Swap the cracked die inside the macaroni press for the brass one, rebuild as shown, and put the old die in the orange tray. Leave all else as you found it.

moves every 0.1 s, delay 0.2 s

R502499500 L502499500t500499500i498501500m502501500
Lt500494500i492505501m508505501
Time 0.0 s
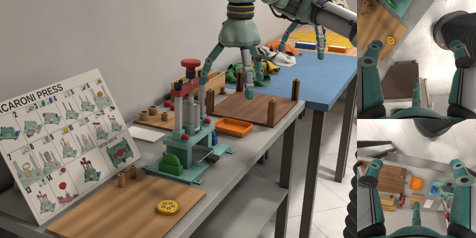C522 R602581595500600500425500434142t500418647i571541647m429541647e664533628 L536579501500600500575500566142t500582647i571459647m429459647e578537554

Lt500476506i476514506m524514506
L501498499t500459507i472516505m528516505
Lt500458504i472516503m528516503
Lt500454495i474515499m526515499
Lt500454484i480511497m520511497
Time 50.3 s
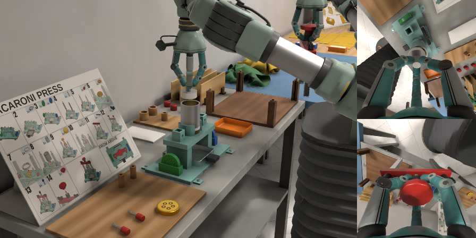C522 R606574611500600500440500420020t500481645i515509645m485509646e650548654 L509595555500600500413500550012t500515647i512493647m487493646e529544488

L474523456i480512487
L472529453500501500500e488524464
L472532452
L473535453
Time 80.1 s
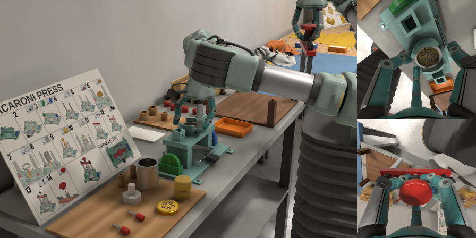C522 R606574611500600500440500420020t500481646i516508645m484508645e650548654 L517628555500600500414500550060t500577646i516490646m484491646e522564485

hold
hold
L500498498
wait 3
Lt500489501i495503500m505503500
Lt500488502
Lt500488501
Lt500490500i495503500m505503500
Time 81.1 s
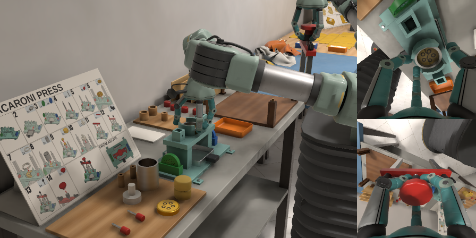C522 R606574611500600500440500420020t500481646i516508645m484508645e650548654 L517628555500600500414500550054t500571647i514491647m485492647e522564485

L501499498t500492499i495503500m505503500
Lt500491499
Lt500489499i495504500m504503500
Lt500486499m504504500
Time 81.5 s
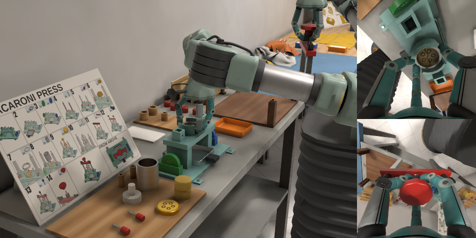C522 R606574611500600500440500420020t500481646i516508645m484508645e650548654 L517628555500600500414500550041t500561647i510494647m490494647e522564485

Lt500483499i495506499m505505499
Lt500480499i493508496m507508497
Rt501537475i461473459m537474461 Lt500481499i495509495m507510495
Lt500482499i497510496m505511495
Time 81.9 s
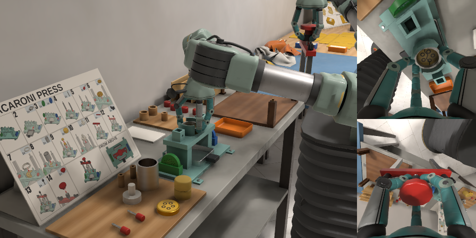C522 R606574611500600500440500420020t500481646i516508645m484508645e650548654 L516628555500600500414500550038t500559646i508493649m491493649e522563485

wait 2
L501499498
L500498498
L500493498
L500487498
L500483498
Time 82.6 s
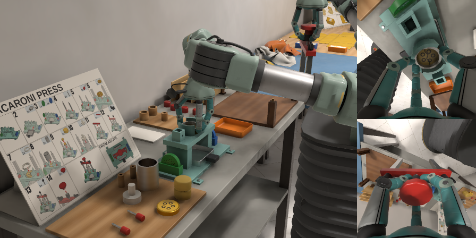C522 R606574611500600500440500420020t500481646i516508645m484508645e650548654 L517628555500600500414500550038t500559646i509494649m491494649e522563485

L500481497
L497480493
L493480488
L488483482
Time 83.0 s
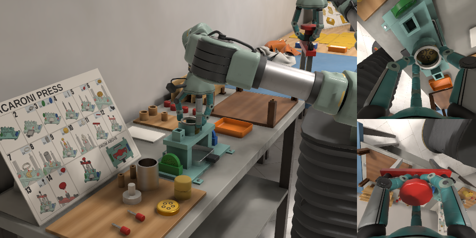C522 R606574611500600500440500420020t500481646i516508645m484508645e650548654 L516623555500600500414500551038t500559646i509494649m491493649e523561484

L485489476499500499500
L481495470
L479499467499500499500
L478502465e497505475
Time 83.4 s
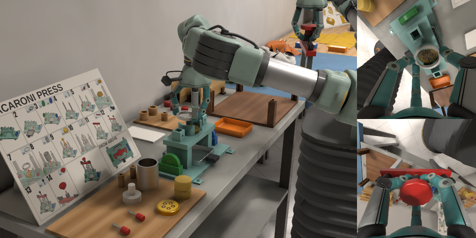C522 R606574611500600500440500420020t500481646i516508645m484508645e650548654 L512618550500600500414500550038t500559646i509494649m491493649e523558479

L478504465
L478506466499500499500
L479507467
L478509466
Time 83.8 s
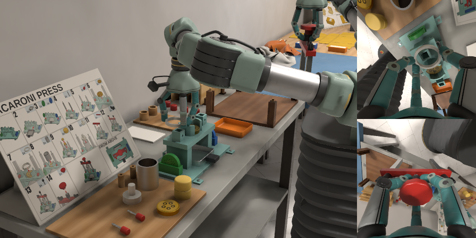C522 R606573611500600500440500420020t500481646i516508645m484508645e650548654 L504618538501600499414502550038t500559646i509494649m491493649e522559470

L477511464
L475516461499500499500
L475519460
L479520467
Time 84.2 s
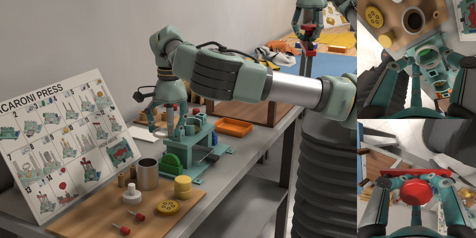C522 R606574611500600500440500420020t500481646i516508645m484508645e650548654 L496622526503600498414503550038t500559646i509494649m491493649e521563461

L485519476
L492513487500500500500
L496506493
hold
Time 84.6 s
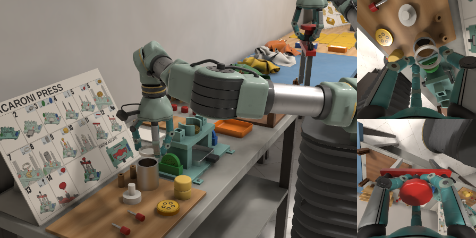C522 R606573611500600500440500420020t500481646i516508645m484508645e650548654 L488629514504600497414505550038t500559646i509494649m491493649e521570454

hold
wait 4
L502499500
hold
L501499499
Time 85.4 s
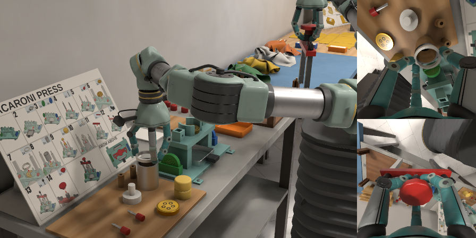C522 R606574611500600500440500420020t500481646i516508645m484508645e650548654 L487631512504600497414505550038t500559646i509494649m491493649e521571453

hold
hold
L502502499
L503506500499500500500
Rt501537474m537474462 L503509500
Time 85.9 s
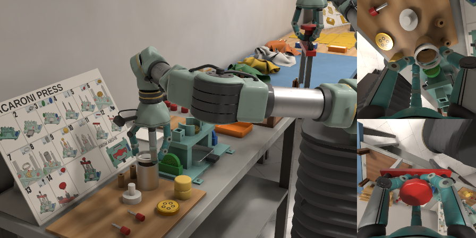C522 R606574611500600500440500420020t500481646i516508645m484508645e650548654 L487631513504600497414505550038t500559646i509494649m491493649e521571453

L502508499
L501505498
hold
hold
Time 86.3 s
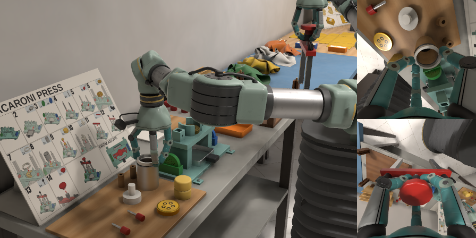C522 R606574611500600500440500420020t500481646i516508645m484508645e650548654 L487634513504600496414506550038t500559646i509494649m491493649e521573454

Lt500509499i505497500m495497500
Lt500512499
Lt500515497
Lt500509499i505497500m495497500
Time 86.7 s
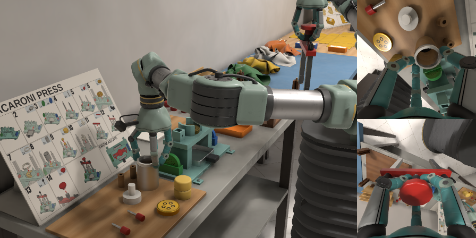C522 R606574611500600500440500420020t500481646i516508645m484508645e650548654 L487635513504600496414505550042t500563646i510493648m490493648e521573454

Lt500502501m496499499
Lt500498503i503499499
Lt500498503i501500499m499500499
Lt500501501i501500499
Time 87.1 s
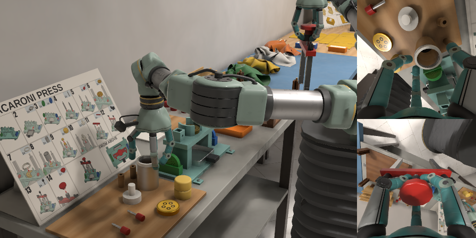C522 R606574611500600500440500420020t500481646i516508645m484508645e650548654 L487635513504600496414506550057t500573645i515490648m485490648e521573454

Lt500504500m500500499
Lt500505499
hold
Lm499500500
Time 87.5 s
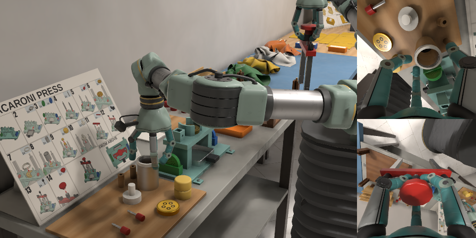C522 R606574611500600500440500420020t500481646i516508645m484508645e650548654 L487635513504600496414505550059t500575647i516490647m484490647e521573454

hold
L501497499t500496501
L501492499
L502486501
L507482508t500499500
L515480518
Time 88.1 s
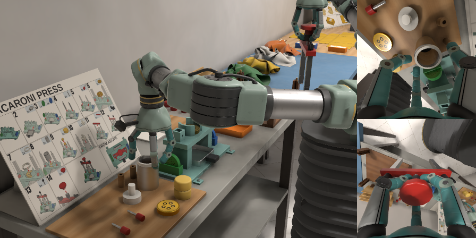C522 R606574611500600500440500420020t500481646i516508645m484508645e650548654 L487634513504600496414505550059t500574647i517490647m483490647e521573454

L525480531501500501500e500482520
L531480540
L534481544501500501500
L534483543501500501500
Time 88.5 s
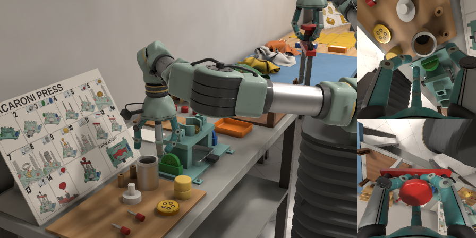C522 R606574611500600500440500420020t500481646i516508645m484508645e650548654 L492628519504600496414505550059t500573647i517490647m483490647e521568457

L533486543502500501500
L534488543502500501500
L534490544502500501500
L534492543
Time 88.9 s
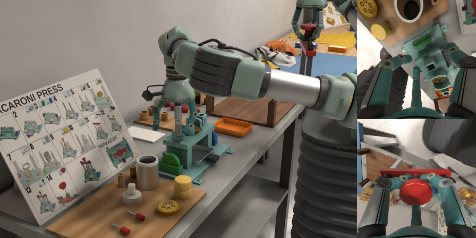C522 R606574611500600500440500420020t500481646i516508645m484508645e650548654 L504622535502600497414503550059t500573647i517490647m483490647e521562468

L528499535501500501500
L521505525
L511506512
L505503503501500500500
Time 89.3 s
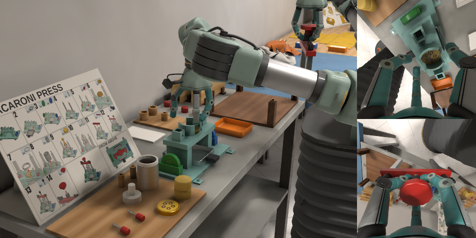C522 R606574611500600500440500420020t500481646i516508645m484508645e650548654 L515620551501600499414501550059t500573647i517490647m483490647e523558481

hold
hold
hold
hold
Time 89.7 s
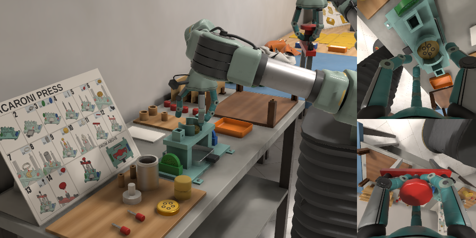C522 R606574611500600500440500420020t500481646i516508645m484508645e649548654 L518622555500600499414501550059t500573647i517490647m483490647e523559484

hold
hold
Li494504500m506504500
hold
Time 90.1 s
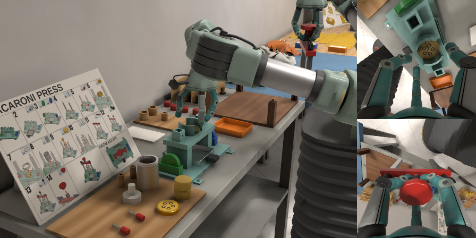C522 R606574611500600500440500420020t500481646i516508645m484508645e650548654 L518622555500600500414500550059t500573647i517490647m483490647e523559484

hold
Li497502499
hold
Lm501500500
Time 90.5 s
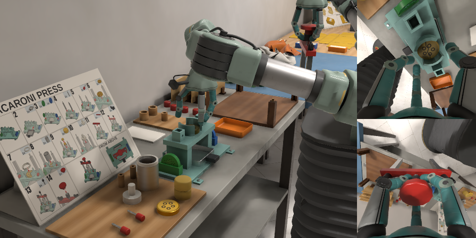C522 R606574611500600500440500420020t500481646i516508645m484508645e650548654 L518622554500600500414500550050t500573647i511494647m489494647e523559484

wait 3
L501508499
L501518500
L501523499
L500520499501500500500
L497512500
